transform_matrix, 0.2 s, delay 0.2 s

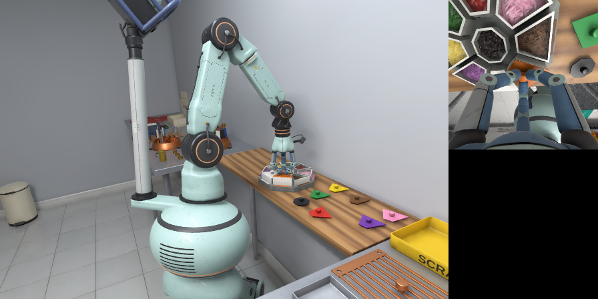R 216 -230 73, 1 0 -100, -99 -16 -1, 10, tips 0 -13 146, 10 7 145, -11 7 145. Camera -854 -420 512, 88 36 -29, 36 -93 -9
matrix: 0.160 -0.987 0.007 0.216 -0.987 -0.160 -0.001 -0.230 0.002 -0.007 -1.000 0.073; gripper: 0.010; thumb: 0.000 -0.013 0.146; index: 0.010 0.007 0.145; middle: -0.011 0.007 0.145

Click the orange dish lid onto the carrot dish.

matrix: 0.160 -0.987 0.007 0.216 -0.987 -0.160 -0.002 -0.230 0.003 -0.007 -1.000 0.063; gripper: 0.000; thumb: 0.000 -0.012 0.145; index: 0.009 0.006 0.144; middle: -0.010 0.006 0.144
